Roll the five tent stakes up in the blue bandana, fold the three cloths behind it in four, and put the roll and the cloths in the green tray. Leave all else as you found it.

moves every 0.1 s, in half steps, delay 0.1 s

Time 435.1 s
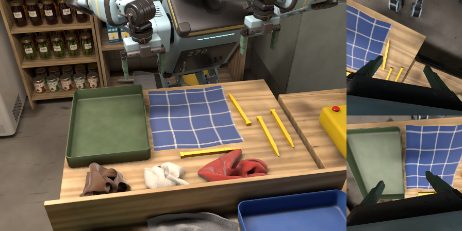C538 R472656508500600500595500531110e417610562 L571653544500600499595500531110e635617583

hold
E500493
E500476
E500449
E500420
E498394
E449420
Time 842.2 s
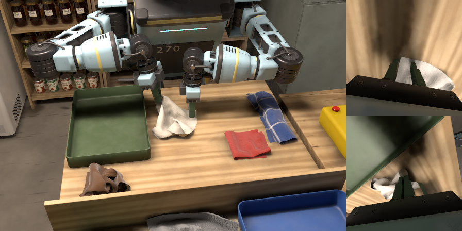C538 R482686514525597499529493596003e392638505 L511700513500600499500499400034e588651514

hold
hold
hold
L500504500502500500496
hold
hold
L500504500
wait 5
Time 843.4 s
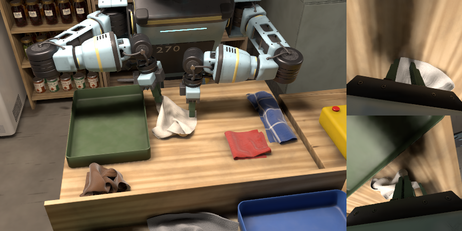C538 R482686514525597499529493596003e392638505 L511700513500600499500499400030e588651514

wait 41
L500504500500500500495
hold
L500504498
hold
L500504500502500500495
L500504498
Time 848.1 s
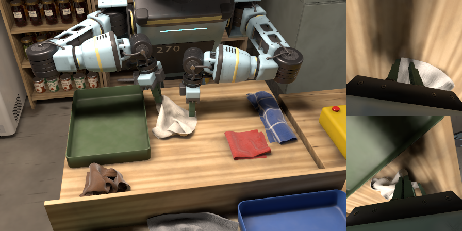C538 R482686514525597499529494596003e392638505 L511700513500600499500499400020e588651514

hold
hold
L502504500500500500496
hold
L500504498
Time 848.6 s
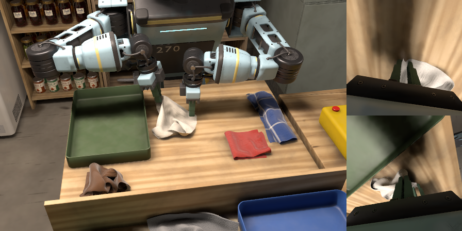C538 R482686514525597499529493596003e392638505 L511700513499600499500499400016e589651514

L500504498500500498495
hold
hold
hold
L500504500502500500496
L500504498
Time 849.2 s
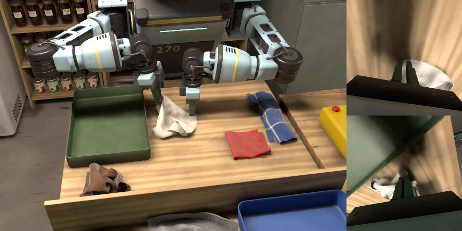C538 R482686514525597499529493596003e392638505 L511700512500600499499499400011e588651514

hold
hold
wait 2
L502504498
hold
L500504498500500500495
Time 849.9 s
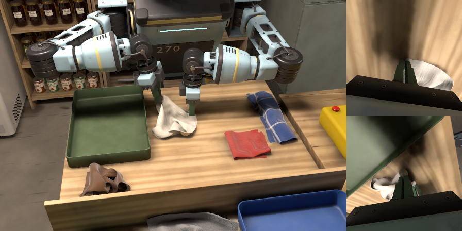C538 R482686514525597499529493596003e392638505 L511700512500600499499499400006e588651514

hold
hold
hold
hold
hold
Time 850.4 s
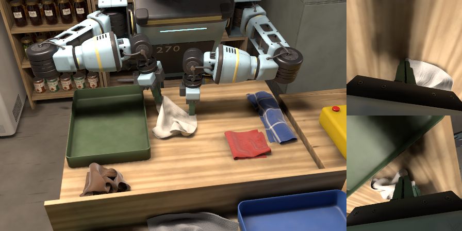C538 R482686514525597499529493596003e392638505 L511700512500600499499499400002e588651514

hold
hold
hold
L502494498
L502484498
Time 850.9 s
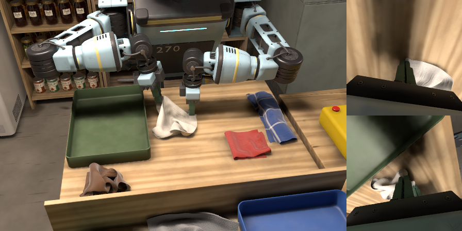C538 R482686514525597499529493596003e392638505 L511700512500600499499499400002e588651514

L501478496
L500480498
L500486498
hold
hold
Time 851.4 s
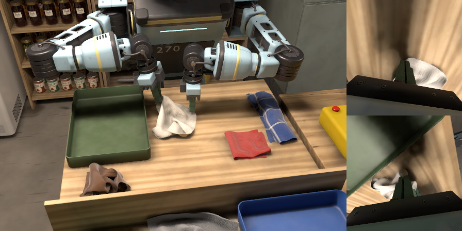C538 R482686514525597499529493596003e392638505 L512696511500600499499499400002e588649514

hold
hold
R503484490499486506500 L507472495500498502500
R504470482498474514500 L515442490499496506500
R505462478496470518500 L522428487501496506500
R505462478496470518500 L524430487501496506500
